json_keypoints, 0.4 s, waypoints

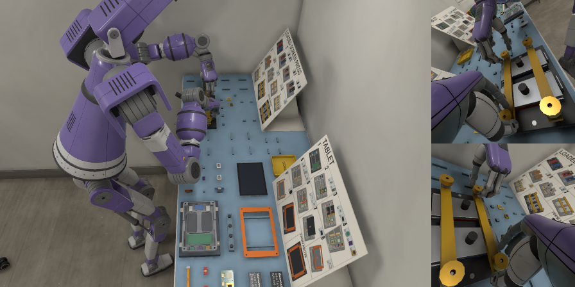R 396 -2 54, 0 0 -100, 94 34 0, 40, tips 15 19 124, 24 74 125, 6 74 125, -10 40 66. L 486 167 55, 0 1 -100, 16 99 1, 22, tips 25 -30 124, 23 -69 126, 5 -65 125, -10 -43 55. Base. Camera -152 -986 1112, 35 58 -74, 86 -51 0
{"right": {"points": [395.5, -2.2, 174.3, 367.6, -12.3, 54.3, 423.6, 8.1, 54.4], "thumb": [14.8, 19.5, 124.4], "index": [24.2, 73.9, 125.2], "middle": [6.4, 74.2, 125.4], "ring": [-10.2, 40.4, 66.0]}, "left": {"points": [486.6, 165.9, 174.7, 489.7, 187.9, 54.9, 482.8, 146.2, 54.5], "thumb": [24.6, -29.6, 123.7], "index": [23.1, -68.9, 125.9], "middle": [5.1, -64.9, 124.7], "ring": [-10.3, -43.1, 55.4]}, "base": [0.0, 0.0, 0.000]}

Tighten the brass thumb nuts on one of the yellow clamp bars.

{"right": {"points": [395.6, -2.5, 174.3, 367.4, -12.7, 54.3, 423.9, 7.9, 54.3], "thumb": [15.0, 19.3, 124.2], "index": [24.8, 73.6, 125.2], "middle": [6.6, 74.7, 125.3], "ring": [-10.2, 40.4, 66.1]}, "left": {"points": [486.2, 164.7, 174.5, 490.7, 194.9, 54.8, 480.8, 136.5, 54.3], "thumb": [16.6, -18.5, 123.9], "index": [22.9, -75.0, 125.4], "middle": [5.2, -72.0, 124.7], "ring": [-10.3, -42.0, 61.0]}, "base": [0.1, -0.1, 0.000]}
